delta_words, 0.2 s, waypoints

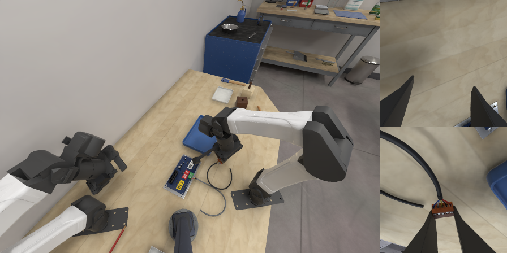R 135 593 322, 31 94 15, -54 5 84, 24. L -306 511 277, 9 90 43, 75 -35 57, 75. Camera 1442, 0 76 65, 100 0 0

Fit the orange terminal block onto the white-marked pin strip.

R left 12 up 7 near 2 tipnear 4 ccw 15 tipleft 2 close 10
